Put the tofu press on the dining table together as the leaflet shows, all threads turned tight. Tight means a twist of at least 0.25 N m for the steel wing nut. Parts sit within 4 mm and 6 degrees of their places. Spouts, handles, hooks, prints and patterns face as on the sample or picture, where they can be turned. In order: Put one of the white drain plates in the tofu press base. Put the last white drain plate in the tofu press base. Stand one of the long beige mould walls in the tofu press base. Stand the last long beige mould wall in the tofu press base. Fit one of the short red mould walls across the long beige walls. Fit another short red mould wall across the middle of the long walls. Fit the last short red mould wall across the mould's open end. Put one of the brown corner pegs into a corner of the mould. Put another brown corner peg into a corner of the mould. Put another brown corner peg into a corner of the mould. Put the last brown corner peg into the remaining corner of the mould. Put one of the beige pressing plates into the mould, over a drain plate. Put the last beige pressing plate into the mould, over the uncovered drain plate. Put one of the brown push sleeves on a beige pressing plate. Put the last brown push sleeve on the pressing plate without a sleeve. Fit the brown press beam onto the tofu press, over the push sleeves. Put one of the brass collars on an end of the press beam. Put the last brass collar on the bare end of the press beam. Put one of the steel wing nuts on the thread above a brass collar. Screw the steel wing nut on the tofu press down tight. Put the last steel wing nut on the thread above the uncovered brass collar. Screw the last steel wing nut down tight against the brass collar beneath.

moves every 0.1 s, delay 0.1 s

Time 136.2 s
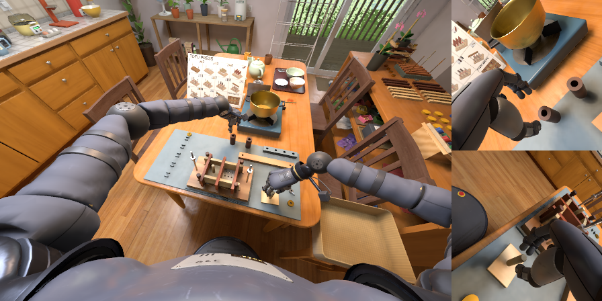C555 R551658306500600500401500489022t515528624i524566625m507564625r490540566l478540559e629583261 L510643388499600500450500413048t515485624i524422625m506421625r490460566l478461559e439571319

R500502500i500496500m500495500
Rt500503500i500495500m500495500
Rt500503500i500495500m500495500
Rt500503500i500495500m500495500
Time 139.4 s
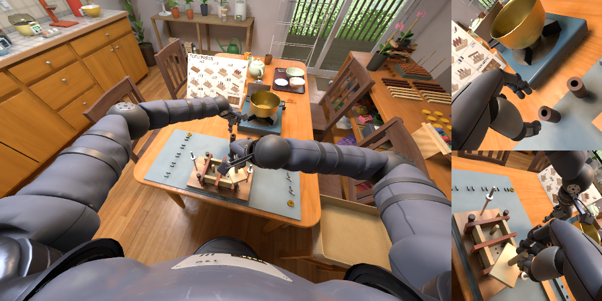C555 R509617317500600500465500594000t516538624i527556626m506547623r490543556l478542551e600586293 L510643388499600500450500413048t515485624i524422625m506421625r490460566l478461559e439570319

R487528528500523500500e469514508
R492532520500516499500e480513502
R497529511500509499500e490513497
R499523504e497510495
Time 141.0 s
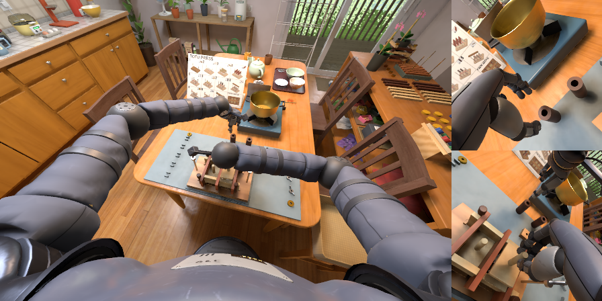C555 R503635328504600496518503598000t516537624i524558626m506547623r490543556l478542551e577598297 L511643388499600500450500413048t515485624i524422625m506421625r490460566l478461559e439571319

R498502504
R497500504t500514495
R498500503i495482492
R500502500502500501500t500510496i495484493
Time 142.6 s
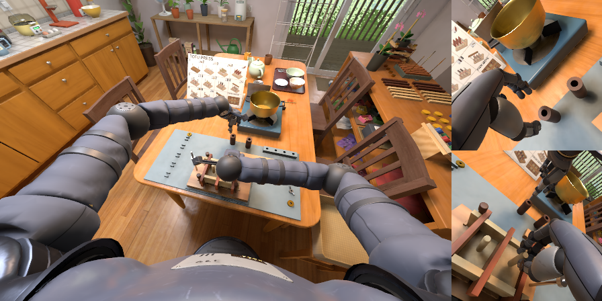C555 R504644328499600505519495598000t515537624i525557626m506548624r490543556l478542551e580601294 L510643388499600500450500413048t515485624i524422625m506421625r490460566l478461559e439571319

R501513498502501501500
R500510499
R500508500
hold
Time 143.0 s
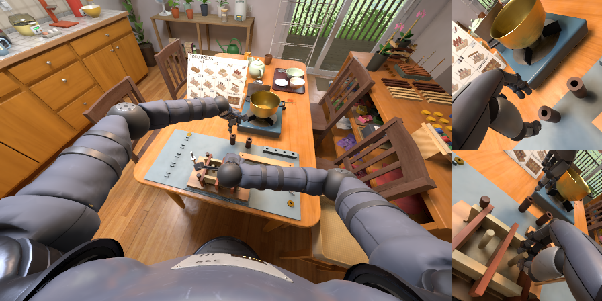C555 R504649328498600508520493598000t515537624i525557626m506548624r490543556l478542551e581604292 L510643388499600500450500413048t515485624i524422625m506421625r490460566l478461559e439571319

hold
Rt502510497m501502501
hold
Rt501508498i497489496
Rt500503499i499496499m500501500
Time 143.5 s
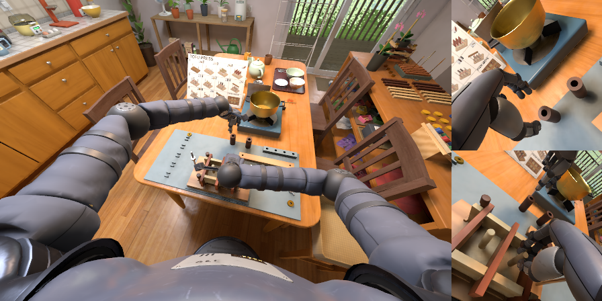C555 R504649328498600508520493598000t515537624i525557626m506548624r490543556l478542551e581605291 L510643388499600500450500413048t515485624i524422625m506421625r490460566l478461559e439571319

R500499499t500499500i500501500
Rt500498500i500502500m500502500
R500499500t500497500i499503500m500504501
R500497500t500496500i499503500m500506501
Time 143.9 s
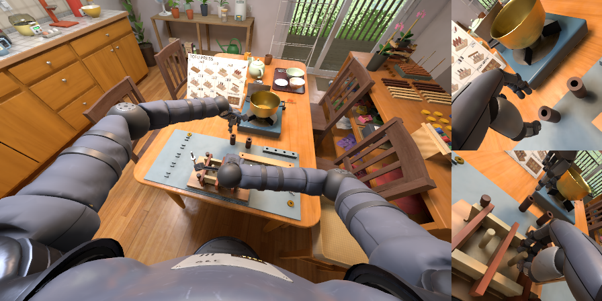C555 R504649327498600507520493598004t515535624i526560627m506548623r490543556l478542551e581604291 L510643388499600500450500413048t515485624i524422625m506421625r490460566l478461559e439571319

R500494500t500488500i500512499m500517501r500498504l500499501
R500486500t500481500i499517498m500523500r500499504l501498505
R502478501i499515499m500521501r500498507l500499504
R507474505500499500500t500491500m500514501l500499503e507487508
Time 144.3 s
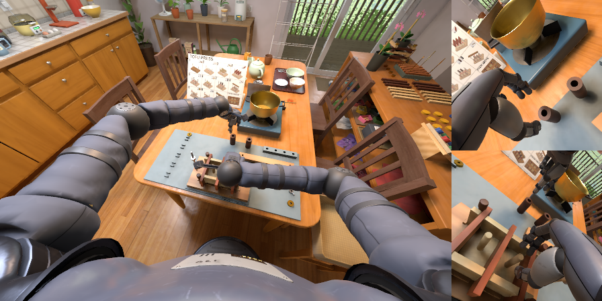C555 R504645328498600508520493598035t515521624i525573625m506568624r490541559l478540554e581604292 L510643388499600500450500413048t515485624i524422625m506421625r490460566l478461559e439571319

R514476509499498500500m500507501r500500503l500500502e515484506
R524480515499496500500r500500502e526482501
R533486521499494499500r500500502l501500502
R540492525498493499500
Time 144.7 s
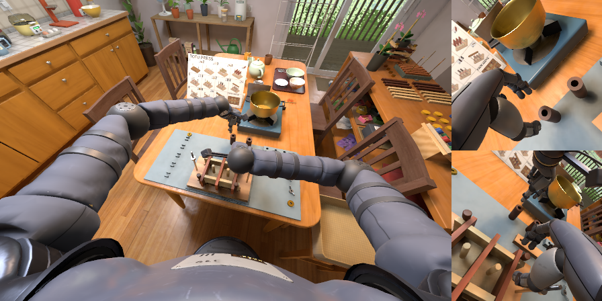C555 R512635333498600506516494599048t515515624i524578625m506578625r490541564l478540557e588597294 L511643388499600500450500413048t515485624i524422625m506421625r490460566l478461559e439571319

R542496526498492499500r500500502l500500502 L500502500
R542500526498492499500l500500502 L500513500
R542503526499493500500e532483484 L500525500
R542506526499493500500 L499528500
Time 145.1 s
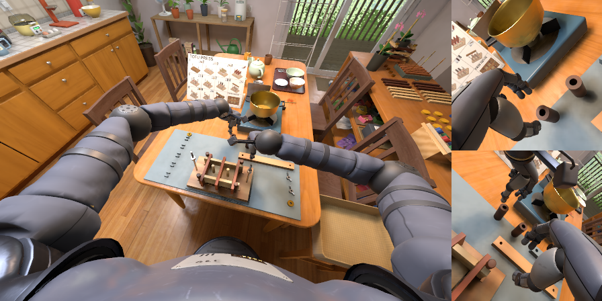C555 R530634344499600503504497600048t515515624i524578625m506578625r490541566l478540559e604590289 L511647388499600500450500413048t515485624i524422625m506421625r490460566l478461559e439572319

R541507526498493499500 L500525500
R537510524499493499500 L500515499
R533513521499494499500
R523516513499496500500
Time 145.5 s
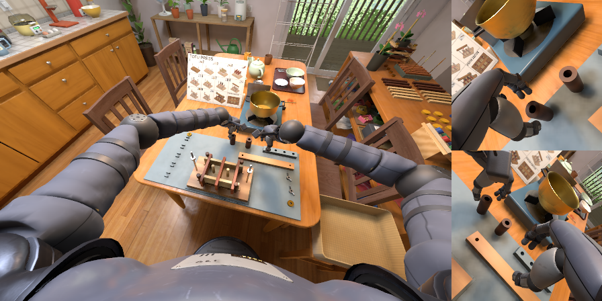C555 R547638355500600501493499600048t515515624i524578625m506578625r490541566l478540559e614584283 L510656388499600500450500413048t515485624i524422625m506421625r490460566l478461559e442578317

R512515507500498500500
R505510503
hold
hold
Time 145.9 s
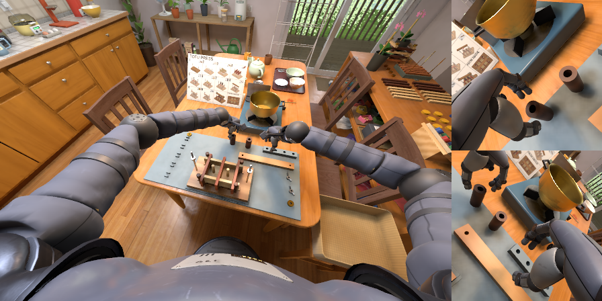C555 R552643359500600500490500600048t515515624i524578625m506578625r490541566l478540559e615585281 L510656388499600500450500413048t515485624i524422625m506421625r490460566l478461559e442578317

hold
hold
L500506501500499499500t500496500i500504500m500504500
L500512501t500495500i500505500m500505500
L500515500t500495500i500505500m500505500
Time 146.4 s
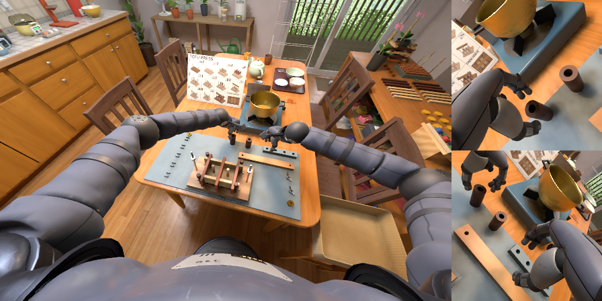C555 R552643359500600500490500600048t515515624i524578625m506578625r490541566l478540559e615585281 L510658388500600500451500413045t515483625i524423625m506423625r490460566l478461559e443579317

L500513501t500495500i500505500m500505500
L500508500t500496500i500505500m500505500
L500502500t500496500i500505500m500505500
Lt500496500i500505500m500505500
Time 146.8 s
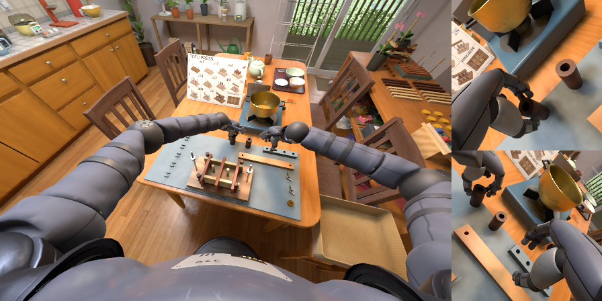C555 R552643359500600500490500600048t515515624i524578625m506578625r490541566l478540559e615585281 L510662388500600500451500413033t515477625i524430625m506430625r490460566l478461559e445582316

Lt500495500i500505500m500505500
Lt500495500i500505500m500505500
Lt499500500i500506500m500501500
Lt500494498i499503499m500503498
